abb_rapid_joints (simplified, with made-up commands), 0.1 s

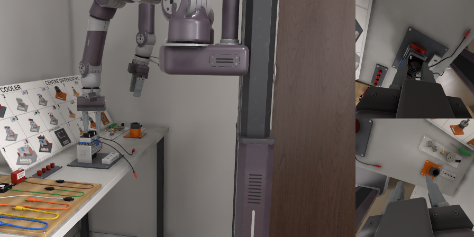R joints 23 8 57 113 4 -14 -58, 322 -305 985, 24 -12 -96, 48 -85 22, 52. L joints -35 68 11 81 -1 21 -42, 422 -60 869, 0 1 -100, -97 -22 0, 32. Torso joints 855. Base. Camera -41 1166 1159, 12 -97 -19, -99 -12 1
T_ROB_R: MoveAbsJ [23.1,8.3,56.9,112.9,4.0,-13.7,-57.8], v10, fine, tool0;
T_ROB_R: g_MoveTo 52.0;
T_ROB_L: MoveAbsJ [-34.6,68.0,10.7,80.5,-0.5,20.8,-42.0], v10, fine, tool0;
T_ROB_L: g_MoveTo 32.2;
Set_torso [854.6];
Set_base [0.0,0.0,0.0];

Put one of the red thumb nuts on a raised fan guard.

T_ROB_L: MoveAbsJ [-34.4,67.7,10.9,80.9,-0.2,20.2,-42.5], v20, fine, tool0;
T_ROB_L: g_MoveTo 41.2;
Set_base [-0.1,-0.1,0.0];
